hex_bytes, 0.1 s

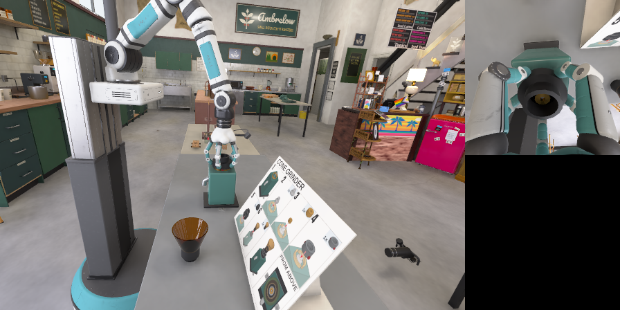R -22 333 849, 0 100 0, -77 0 -64, 75, tips 0 -45 146, 43 -14 146, 26 37 146, -27 37 146, -44 -14 146. Base. Camera 521, 2 33 94, 100 -6 0

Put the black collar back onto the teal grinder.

8058008028057FEA719D180078582689A7C783A86C88783A79F89383A7597DF83A800800800
